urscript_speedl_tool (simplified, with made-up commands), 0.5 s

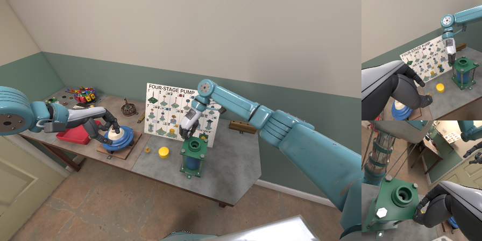R 35 493 385, 1 100 0, -80 1 -60, 3, tips 15 33 124, 18 57 125, 6 44 72. L -214 342 268, 33 94 -8, -23 0 -97, 15, tips 15 -26 125, 15 -68 126, 7 -44 74. Base. Camera 683, 0 72 70, 100 0 0

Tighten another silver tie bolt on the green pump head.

right: speedl(in_tool([0.001, 0.000, 0.000, -0.02, 0.00, 0.49]), a=5)
right: rq_move(255)
right: set_thumb([0.006, 0.009, -0.006])
right: set_index([0.001, -0.006, -0.005])
right: set_middle([0.000, 0.000, -0.008])
left: speedl(in_tool([0.000, 0.000, 0.000, 0.00, 0.00, 0.00]), a=5)
left: rq_move(214)
left: set_thumb([0.000, 0.000, 0.000])
left: set_index([0.000, 0.000, 0.000])
left: set_middle([0.000, 0.000, 0.000])
set_base([0.000, 0.000, 0.000])
